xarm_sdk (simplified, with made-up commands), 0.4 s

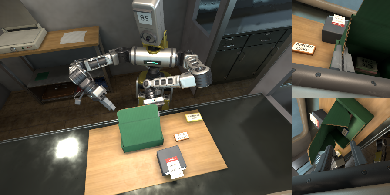R 484 -163 1161, 22 64 -74, -35 -65 -67, 41. L 469 74 1066, 84 34 -42, 38 -92 3, 2. Base. Camera 848 100 1731, -62 -13 -78, -16 99 -4
right.set_servo_cartesian([483.8, -162.8, 1161.0, -137.9, 4.8, -24.1])
right.set_gripper_position(317)
left.set_servo_cartesian([469.1, 74.4, 1066.4, 176.3, -65.4, 25.8])
left.set_gripper_position(16)
base.move(0.0, 0.0, 0.0)

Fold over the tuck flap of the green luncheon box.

right.set_servo_cartesian([509.2, -158.9, 1172.9, -134.8, 21.6, -26.1])
right.set_gripper_position(352)
left.set_servo_cartesian([468.5, 74.4, 1064.8, 176.2, -64.3, 26.0])
left.set_gripper_position(0)
